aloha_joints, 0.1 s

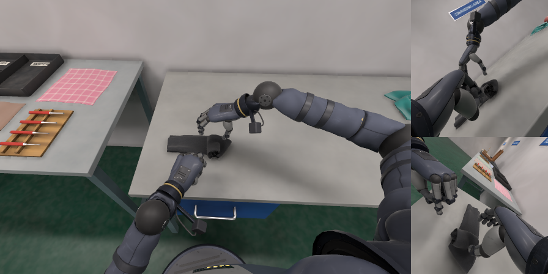R joints 57 54 -66 110 86 -48 -20, 496 -122 897, 6 15 -99, 40 90 17, 64, tips 15 7 124, 21 86 125, 4 86 125, -13 87 121, -28 89 109. L joints -10 10 -39 128 -1 -37 2, 398 -66 871, 49 -41 -77, -59 49 -64, 0, tips 21 -44 80, 18 -48 125, 6 -43 75, -10 -40 66, -22 -38 60. Torso joints 670. Base. Head -12 52. Camera 123 -16 1374, 60 -13 -79, -21 -98 0
[-0.171, 0.167, -0.689, 2.231, -0.015, -0.650, 0.037, 0.00, 0.021, -0.044, 0.080, 0.018, -0.048, 0.125, 0.006, -0.043, 0.075, -0.010, -0.040, 0.066, -0.022, -0.038, 0.060, 0.995, 0.948, -1.154, 1.924, 1.498, -0.841, -0.350, 0.67, 0.015, 0.007, 0.124, 0.021, 0.086, 0.125, 0.004, 0.086, 0.125, -0.013, 0.087, 0.121, -0.028, 0.089, 0.109, 0.670, 0.000, 0.000, 0.000, -0.209, 0.907]

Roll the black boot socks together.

[-0.171, 0.167, -0.688, 2.230, -0.015, -0.650, 0.037, 0.00, 0.021, -0.045, 0.080, 0.017, -0.048, 0.124, 0.006, -0.043, 0.074, -0.010, -0.040, 0.066, -0.023, -0.038, 0.060, 0.932, 1.002, -1.127, 1.940, 1.551, -0.751, -0.416, 0.67, 0.015, 0.007, 0.124, 0.021, 0.086, 0.125, 0.004, 0.087, 0.125, -0.013, 0.087, 0.121, -0.028, 0.089, 0.110, 0.670, 0.000, 0.000, 0.000, -0.207, 0.906]
